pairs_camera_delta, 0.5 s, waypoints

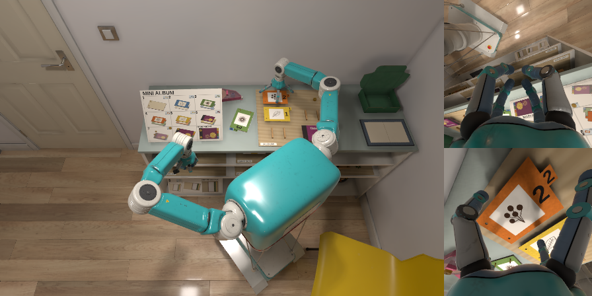R 327 -331 1671, 2 51 86, -2 86 -51, 116, tips 0 -65 123, 96 0 108, 0 64 123, -96 0 108. L -158 87 1304, 1 52 85, -93 32 -18, 22, tips 0 18 123, 18 0 123, 0 -18 123, -18 0 123. Base. Camera 1327, -1 -51 -86

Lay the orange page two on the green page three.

R: position x=+0 y=+16 z=+30 grip=-5 thumb thumb_x=+0 thumb_y=+2 thumb_z=+0 index index_x=+1 index_y=+0 index_z=+1 middle middle_x=+0 middle_y=-2 middle_z=+0 ring ring_x=+0 ring_y=+0 ring_z=+0 | L: position x=+0 y=+0 z=+0 thumb thumb_x=+0 thumb_y=+0 thumb_z=+0 index index_x=+0 index_y=+0 index_z=+0 middle middle_x=+0 middle_y=+0 middle_z=+0 ring ring_x=+0 ring_y=+0 ring_z=+0 | base forward=+0 left=+0 turn_left=+0.0
